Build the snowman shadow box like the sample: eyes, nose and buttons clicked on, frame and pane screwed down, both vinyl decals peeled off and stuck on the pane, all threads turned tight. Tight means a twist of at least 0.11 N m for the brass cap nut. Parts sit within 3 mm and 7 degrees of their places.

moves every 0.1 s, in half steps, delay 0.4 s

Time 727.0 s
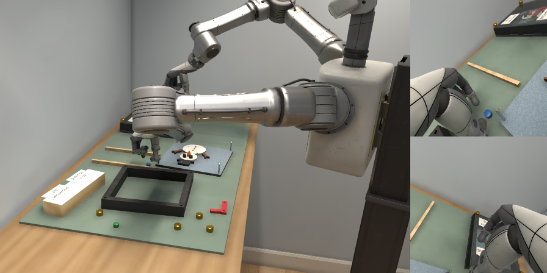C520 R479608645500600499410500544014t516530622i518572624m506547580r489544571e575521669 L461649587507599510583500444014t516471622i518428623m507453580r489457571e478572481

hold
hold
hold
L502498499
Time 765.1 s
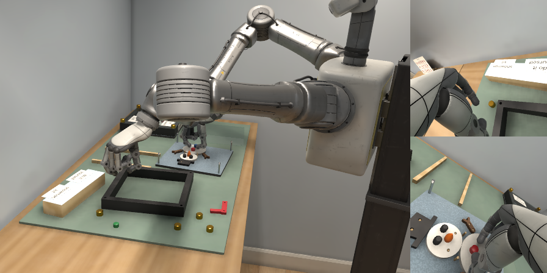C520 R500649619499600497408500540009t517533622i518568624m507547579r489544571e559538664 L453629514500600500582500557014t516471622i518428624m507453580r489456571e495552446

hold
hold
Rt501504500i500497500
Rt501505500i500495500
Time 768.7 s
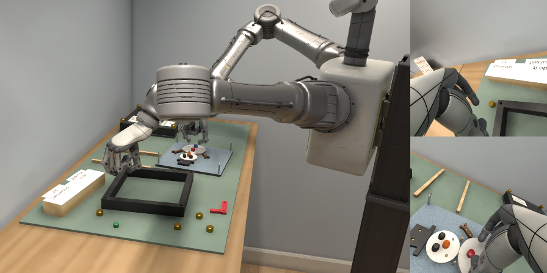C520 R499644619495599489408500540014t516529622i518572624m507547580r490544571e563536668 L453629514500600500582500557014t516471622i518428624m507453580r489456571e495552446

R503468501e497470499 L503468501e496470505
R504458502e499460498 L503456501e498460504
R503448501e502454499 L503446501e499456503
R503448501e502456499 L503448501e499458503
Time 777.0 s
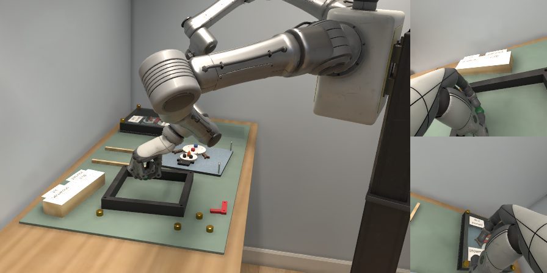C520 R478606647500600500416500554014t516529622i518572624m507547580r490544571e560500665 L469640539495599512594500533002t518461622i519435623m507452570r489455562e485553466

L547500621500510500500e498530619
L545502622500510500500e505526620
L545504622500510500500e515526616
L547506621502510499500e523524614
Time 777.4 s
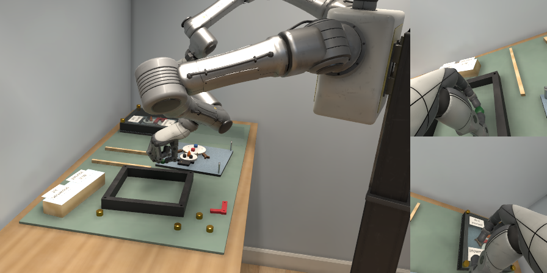C520 R478606648500600500416500554014t516529622i518572624m507547580r490544571e560500665 L479639565496599512597500526002t518461622i519435623m507452570r489455562e481561490

L546510614503510501500t500497499i501504499m500500499r500499499e527518607
L542514608503508501500e535520600
L537516594500506500500t500497499e537520587
L532520579500506500500t499496499e537520571
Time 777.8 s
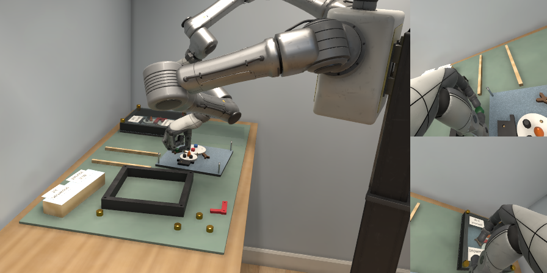C520 R478606648500600500416500554014t516529622i518572624m507547580r490544571e560500665 L489640593498599511598500518002t518461622i519435623m507452570r489455562e483566517

L524524560503504501500e531516554
L513526539503502501500
L508522521503502501500
L504510507
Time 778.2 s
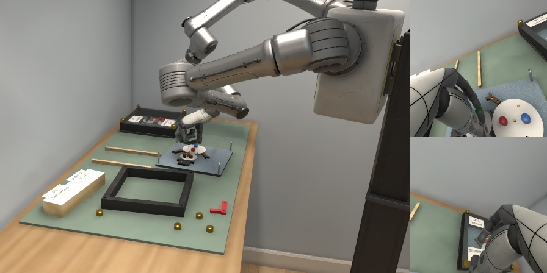C520 R478606648500600500416500554014t516529622i518572624m507547580r490544571e560500665 L497644616498599511599500513002t518462622i519435623m507452569r489454561e492571537

L502504499
hold
hold
hold
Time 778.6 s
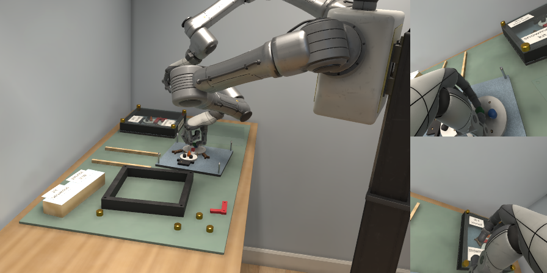C520 R478606648500600500416500554014t516529622i518572624m507547580r490544571e560500665 L500649624498599512599500511002t518461622i519435623m507452569r489454561e495573542

hold
hold
R501498495 L500498496
L500498493
hold
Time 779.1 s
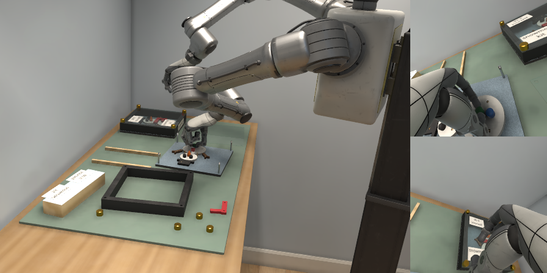C520 R478606648500600500416500554014t516529622i518572624m507547580r490544571e560500665 L500650624498599512599500511002t518461622i519435623m507452569r489454561e495573542

hold
L502498499
hold
hold
L501500497
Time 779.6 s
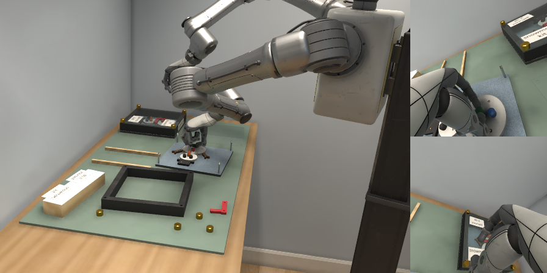C520 R478606647500600500416500554014t516529622i518572624m507547580r490544571e560500665 L500650624498599512599500511002t518461622i519435623m507452569r489454561e495574542

L502504496
L502504496
L501504497
L501504497
L501504497
L501504497
L501504497
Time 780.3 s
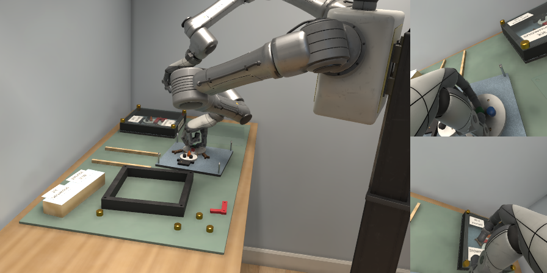C520 R478606647500600500416500554014t516529622i518572624m507547580r490544571e560500665 L500651623498599512599500511002t518461622i519435623m507452569r489454561e495574541

hold
hold
Lt500497499
Lt500499500i500501500
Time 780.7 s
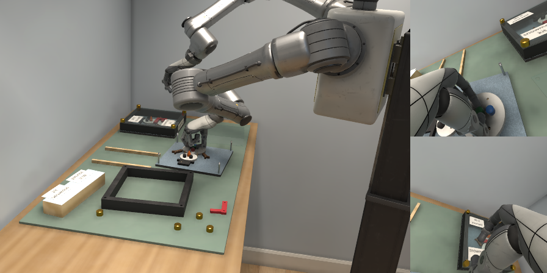C520 R478606647500600500416500554014t516529622i518572624m507547580r490544571e560500665 L500652623498599512599500511002t518462622i519435623m507452569r489454561e496575541

Lt500501500i500499500
hold
Lt500501500i500499500
Lt500501500i500499500
Lt500502500i500498500
L502496499
L502494499
L502488499t500502500m500501503r500501503
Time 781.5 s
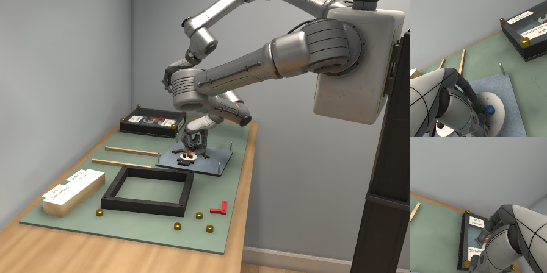C520 R478606647500600500416500554014t516529622i518572624m507547580r490544571e560500665 L500652623498599512599500511004t517463622i519434623m507452569r489454561e496575541

L501484497i500501500m500501506r500501505
L501484497i499500500m500500507r500502507
L502488499m500500507r500501506
L502492499r500501505
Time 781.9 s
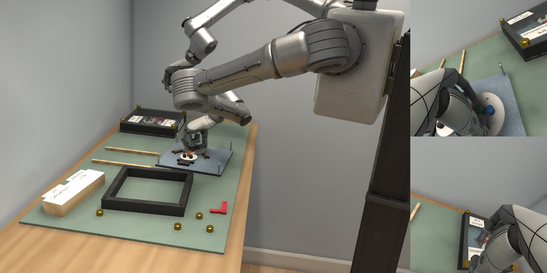C520 R478606647500600500416500554014t516529622i518572624m507547580r490544571e560500665 L500651623498599512599500511007t517465622i519432623m507452570r489454562e496575541

hold
Lm500500502
hold
Lt500499500
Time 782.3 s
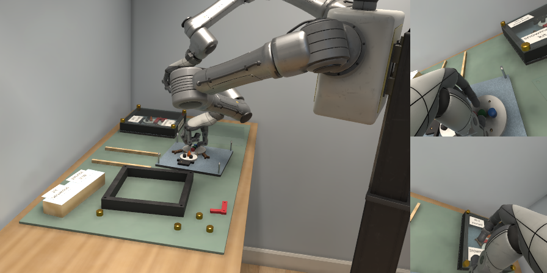C520 R478606647500600500416500554014t516529622i518572624m507547580r490544571e560500665 L500649623498599512599500511007t517466622i518432623m507453578r489456570e495574541

L501498497t501496500i501504500
L500496496
L500498496t501496500
Lt501496500i500504500
L501504497t501496500i500504500
L501508497t501496500i500504500e503500505
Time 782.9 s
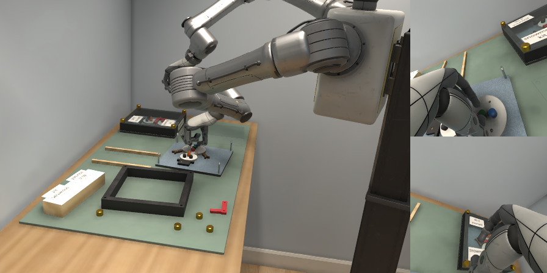C520 R478606647500600500416500554014t516529622i518572624m507547580r490544571e560500665 L500649623498599512599500511003t517464622i519434623m507453580r489456571e495573541

L502514499t500496500i500504500
L502518499t501497501i500499500
L501520497
L501524497
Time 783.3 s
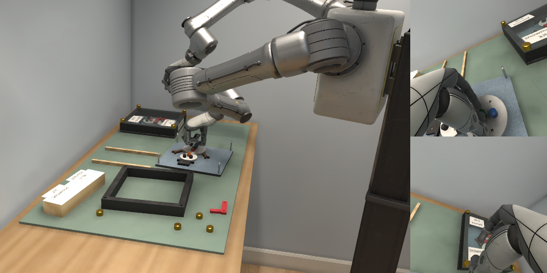C520 R478606647500600500416500554014t516529622i518572624m507547580r490544571e560500665 L500650623498599512599500511000t518458621i519438623m507453580r489456571e495574541

hold
L498522497i500500501
Li500499501
hold
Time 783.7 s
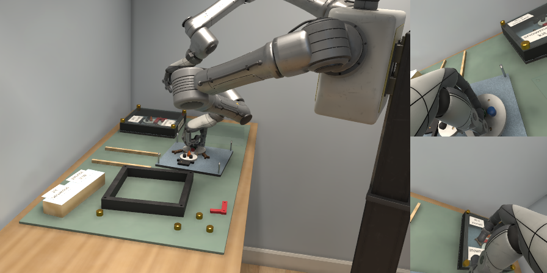C520 R479606647500600500416500554014t516529622i518572624m507547580r490544571e560500665 L500650623498599513599501511000t519455620i519436623m507453580r489456571e496574541

L498520497t498510503i499499500
L498510497t497516503i498495500
L498496497t496522504i498490501
L502476496t496522504i499492500
L505456497t497517503i499496500e490474506
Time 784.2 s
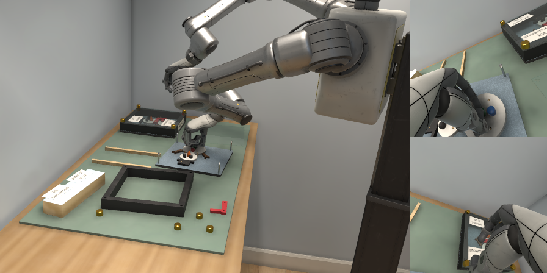C520 R479606647500600500416500554014t516529622i518572624m507547580r490544571e560501665 L500651623498599513599501511000t519455619i519436623m507453580r489456571e496574541

L503450498t500499500
L503456498t501494499i500501500
L502462499t501492499
L499466498
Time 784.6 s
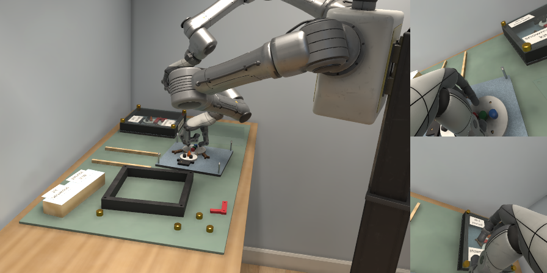C520 R478606647500600500416500554014t516529622i518572624m507547580r490544571e560500665 L500646623498599512599500511021t515477623i518427623m507453580r489456571e494572541

L501478497
hold
hold
hold
